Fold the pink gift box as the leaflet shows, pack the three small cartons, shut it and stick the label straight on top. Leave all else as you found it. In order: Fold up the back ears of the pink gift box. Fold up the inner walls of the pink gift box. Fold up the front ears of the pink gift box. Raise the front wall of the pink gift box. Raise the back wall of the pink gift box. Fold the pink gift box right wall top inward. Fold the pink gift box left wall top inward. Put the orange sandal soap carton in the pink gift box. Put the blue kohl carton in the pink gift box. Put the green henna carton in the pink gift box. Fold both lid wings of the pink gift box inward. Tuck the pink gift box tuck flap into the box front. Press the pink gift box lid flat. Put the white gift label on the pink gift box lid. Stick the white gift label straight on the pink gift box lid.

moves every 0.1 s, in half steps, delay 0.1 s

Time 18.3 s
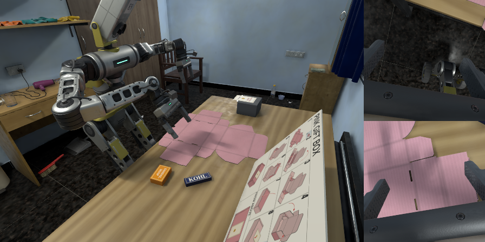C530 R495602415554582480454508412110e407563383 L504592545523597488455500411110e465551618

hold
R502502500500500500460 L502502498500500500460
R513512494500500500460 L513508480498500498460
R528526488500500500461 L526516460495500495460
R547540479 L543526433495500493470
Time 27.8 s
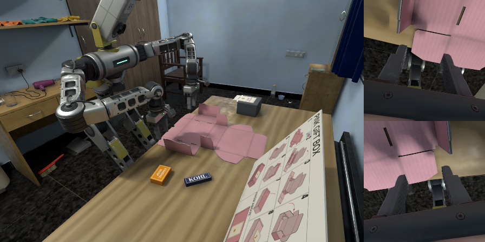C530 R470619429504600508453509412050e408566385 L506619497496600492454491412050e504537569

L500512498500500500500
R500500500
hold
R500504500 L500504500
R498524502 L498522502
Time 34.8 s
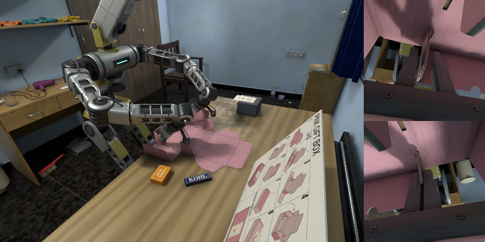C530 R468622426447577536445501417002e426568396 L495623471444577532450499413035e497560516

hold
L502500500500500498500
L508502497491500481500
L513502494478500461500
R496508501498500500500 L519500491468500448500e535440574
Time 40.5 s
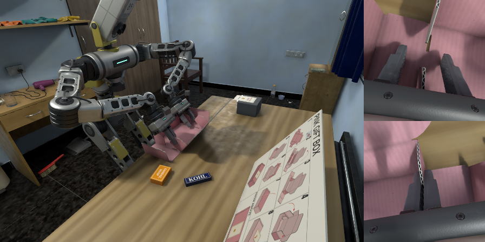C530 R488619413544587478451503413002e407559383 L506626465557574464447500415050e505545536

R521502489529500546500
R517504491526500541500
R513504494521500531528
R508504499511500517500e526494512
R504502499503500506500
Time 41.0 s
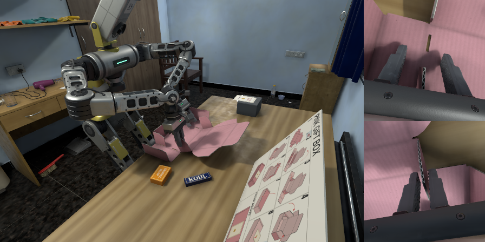C530 R492619411513599498449505414028e417557387 L506626464557574464447499415050e505545536

R502500498
hold
hold
hold
R505502495511500521500 L508510499
R509504491524500541488 L512510496
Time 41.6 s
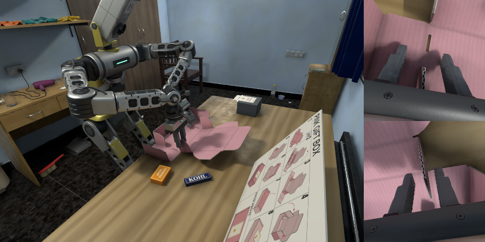C530 R492619410506600501449504414030e421556389 L506626464557574464447500415050e505545536

R509504495529498546500
R505502495524498541500 L506510499
R505500495519500534482
R504500497511500519500
hold
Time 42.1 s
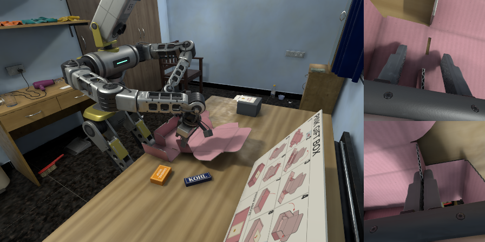C530 R494619409474594521448504415002e436558402 L507626464557574464447500415050e505545536

R496500503495500491500
R493498505487500480500
R487496506479500469500
R485496508476500463500e431482442
R481498509474500459500
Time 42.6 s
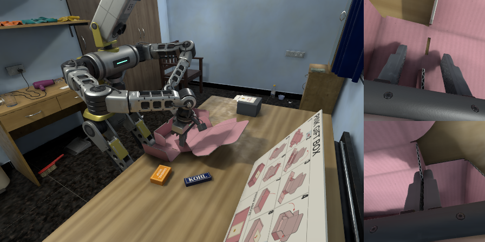C530 R492618411495600507449504414002e425556391 L507626464557574464447500415050e505545536

R479500511469498452500
R477504511466498446500
R475508512463498445500
R478510513464498447500
R480514513466498448500
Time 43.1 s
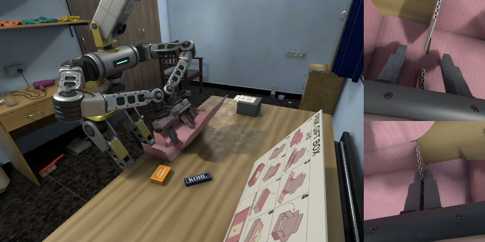C530 R486619414539590479450502413002e409556383 L507626464557574464447500415050e505545536

R484514513469498454500
R489510510479498467500
R497506507487498480500
hold
hold
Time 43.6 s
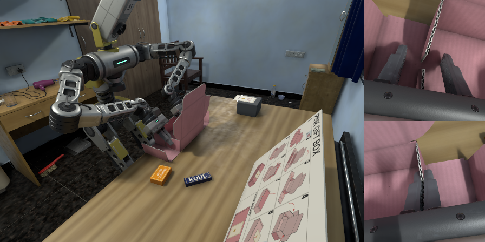C530 R482621416565567463450500413002e403565383 L507626464557574464447500415050e505545536

hold
R501502504495498493500 L504510499500500498476
R499504504490498487500 L506510499500500498463
R499504504493498491500
R503502504497498496500
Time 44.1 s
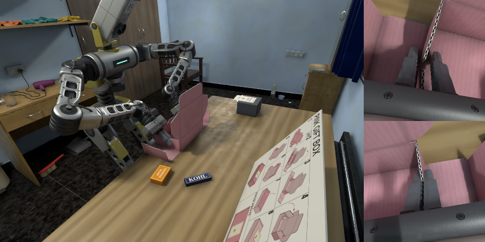C530 R482622417568561461450500413002e402567383 L508626464557574464447499415013e505545536

hold
L504510501500498498487
hold
R502500502500498500528
hold
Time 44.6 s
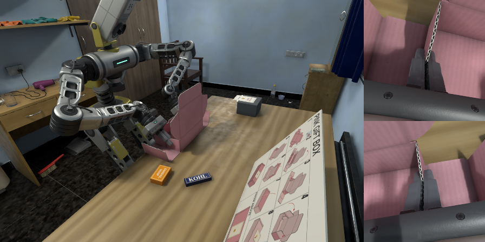C530 R482622417569561461451500413003e402568383 L508626463557574464446500416003e505545536

hold
hold
R502498498500500502500e504490499
R496484499506502513500
R486468502516504526500
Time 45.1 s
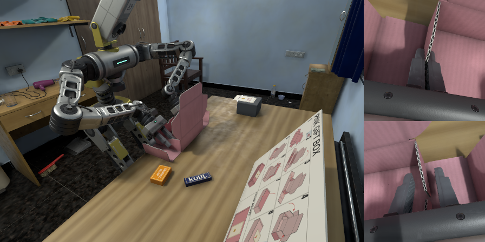C530 R482621417568562461451500413030e402567383 L508626463557574464447500415003e505545536

R478458501524506539500
R471456496529508548540
R463462481536506549540
R458474464539504547540
R460500451538502539514
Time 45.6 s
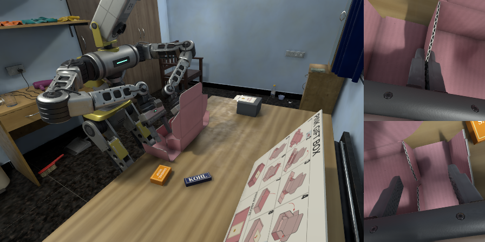C530 R474610414537591479446502416070e400555380 L508626463557574464447500415003e505545536

R466528450535500529500
R481546468525498519500e479504497
R497548492514498510500
R503528504
R500512502
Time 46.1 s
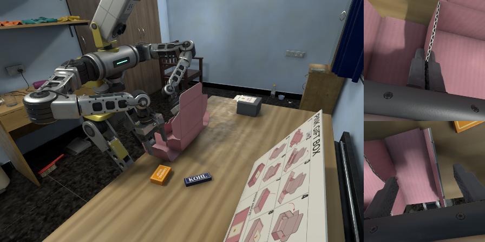C530 R468618407518598501446511417080e393554378 L508626463557574464447500415003e505545536

hold
hold
R512526502500498502500
R521552507500494502500
R520550515
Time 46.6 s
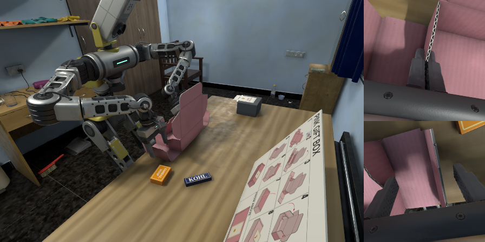C530 R470623407517599501447510416080e394555379 L508626463557574464447500415003e505545536

R515532518
R515518520
R515508522
R516502524
R516502526502500498500
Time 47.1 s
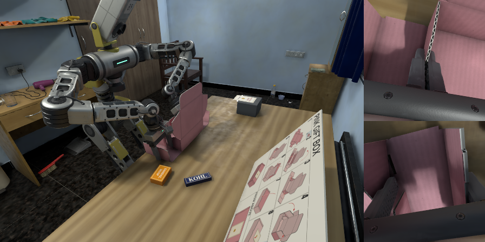C530 R474629412516599500447509415081e402559381 L508626464557574464447500415003e505545536

R513492522509500495497
R511480519517498489507 L502510498498500498500
R508470515528498484500
R509466517535498479510
R511460521539498476500
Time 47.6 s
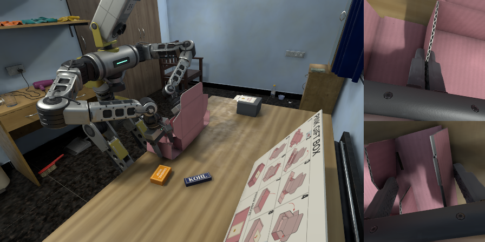C530 R475624414524596513449523417091e398559380 L508626464557574464447500415003e505545537

R511454519543500473500
R512452525546500471500
R512456525550500468500e447502498
R513458518546500471500
R515462518541500474500
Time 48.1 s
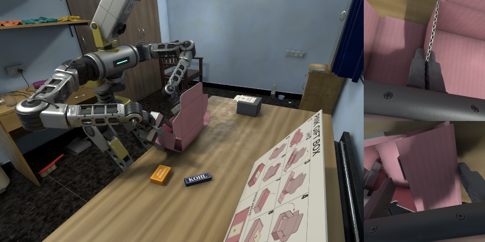C530 R478612419547573550461567437091e382560378 L508626464557574464447500415003e505545537

R520474527524500484500
R523488533509500495474
R513502520
R500516498500500500480
R495524491491500505500
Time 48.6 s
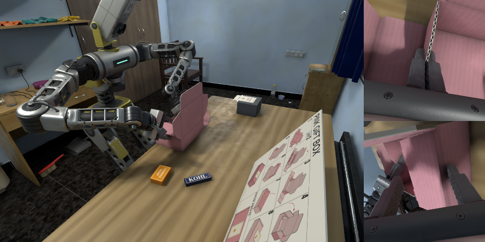C530 R481609423551564557466576445056e383562379 L508626464557574464447500415003e505545536

R497528496480500513494
R500528500470500519500
R502528500463502524500
R502524502459504520500
R504518499453508513496
